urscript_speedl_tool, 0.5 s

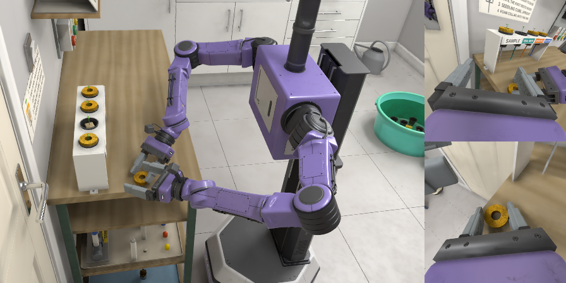R -156 937 964, -47 58 -67, -82 0 58, 52. L -152 854 868, -92 11 37, 38 0 93, 94. Base. Camera 961, 5 63 78, 100 -8 0

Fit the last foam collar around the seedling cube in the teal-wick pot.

speedl(in_tool([0.046, 0.021, -0.040, -0.04, 0.01, 0.03]), a=5) # right
rq_move(115) # right
speedl(in_tool([0.000, 0.000, 0.000, 0.00, 0.00, 0.00]), a=5) # left
rq_move(0) # left
set_base([0.000, 0.000, 0.000])
